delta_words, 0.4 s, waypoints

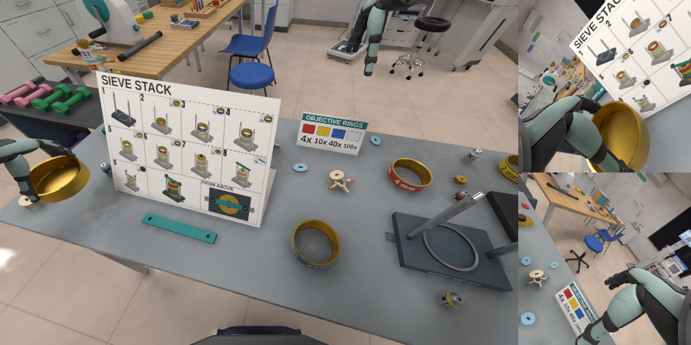R 186 158 395, 0 100 0, 0 0 100, 81, tips 13 -10 103, 18 89 104, 3 90 105. L -419 323 248, 0 100 0, 0 0 -100, 81, tips 13 17 100, 18 -93 102, 3 -93 104. Base. Head 0 36. Camera 475, 0 79 62, 100 0 0

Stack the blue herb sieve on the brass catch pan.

R left 2 away 1 tipaway 0t500500500m500500500 L left 1 down 1 away 1 tipaway 0t498490503i500514504m500508501 B491486493
